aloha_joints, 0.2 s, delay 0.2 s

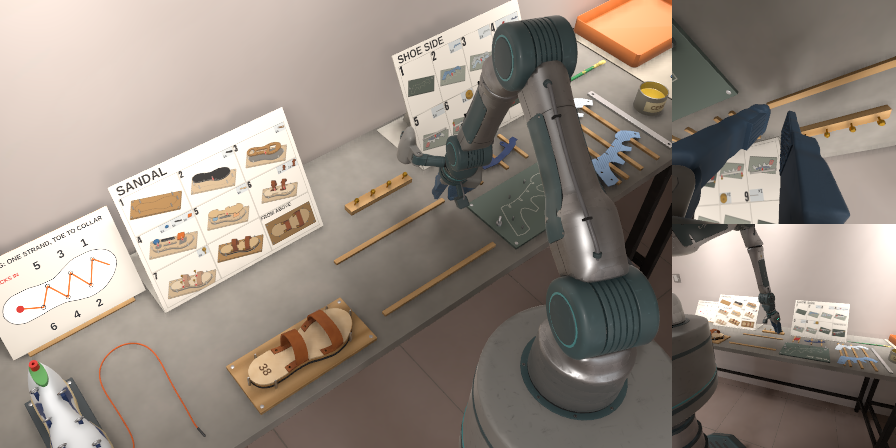R joints 4 52 110 -2 -7 20, 635 -38 77, 42 -2 -90, 34 93 14, 19. Torso joints 301. Base. Camera -464 573 1354, 63 -20 -75, -31 -95 0
[0.064, 0.903, 1.921, -0.027, -0.125, 0.347, 0.21, 0.301, 0.000, 0.000, 0.000]

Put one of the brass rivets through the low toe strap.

[0.046, 0.971, 1.685, -0.002, 0.199, 0.580, 0.21, 0.301, 0.000, 0.000, 0.000]
